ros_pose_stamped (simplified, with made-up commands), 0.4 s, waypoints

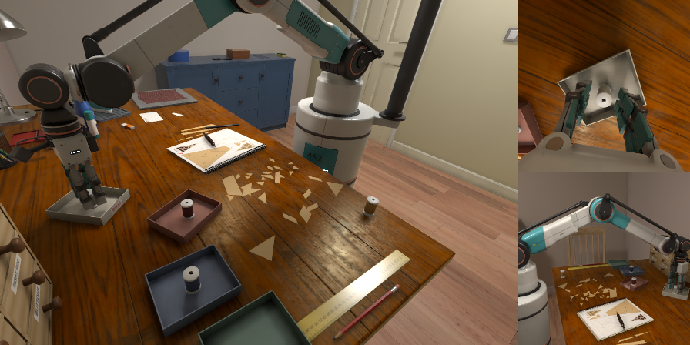R 738 -417 41, 0 0 -100, -30 -95 0, 52. Camera 990 154 425, -76 -36 -53, -45 89 5
pose: {position: {x: 0.7377, y: -0.4166, z: 0.0405}, orientation: {x: -0.989, y: 0.151, z: 0.000, w: 0.001}}
gripper: {position: 0.0518}

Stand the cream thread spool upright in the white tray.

pose: {position: {x: 0.7369, y: -0.4164, z: 0.0800}, orientation: {x: -0.989, y: 0.151, z: 0.000, w: 0.001}}
gripper: {position: 0.0918}
